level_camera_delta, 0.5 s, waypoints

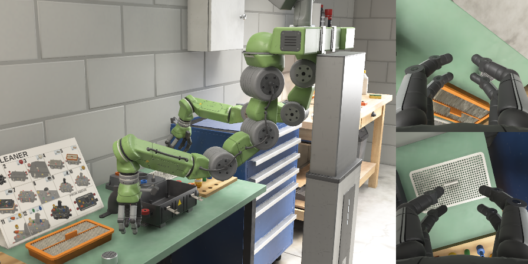R -100 578 2089, -24 92 30, 75 -1 66, 56, tips 18 -36 147, 18 35 147, -18 35 147, -18 -36 147. L -209 614 1320, 0 100 1, -6 1 -100, 30, tips 18 23 147, 18 -23 146, -18 -23 147, -18 23 147. Base. Camera 1480, 0 23 97, 100 -1 0

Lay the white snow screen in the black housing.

R450566509502473505501t500500500i500500500m500500500r500500500 L500500501500500500501t500499500i500500500m500500500r500501500 B500500500
